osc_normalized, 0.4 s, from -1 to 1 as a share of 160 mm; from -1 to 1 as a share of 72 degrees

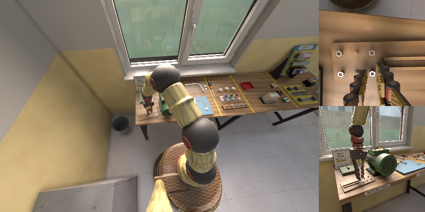R 541 224 39, -1 0 -100, -14 99 0, 17. Camera 47 188 950, 51 -6 -86, -11 -99 0

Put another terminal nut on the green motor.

[-0.002, 0.001, -0.020, 0.000, 0.000, 0.000, 0.75]
